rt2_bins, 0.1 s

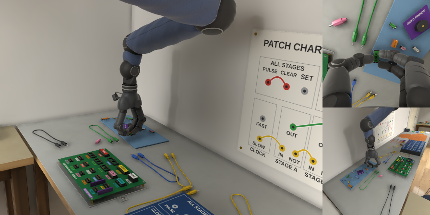R 763 -296 31, 0 0 -100, 91 -42 0, 9, tips 0 -16 159, 15 15 160, -15 15 160. Camera -346 -635 507, 94 18 -30, 20 -98 4

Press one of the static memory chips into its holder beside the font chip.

0 114 128 132 128 128 165 255 128 128 128 128 128 128 128 128 128
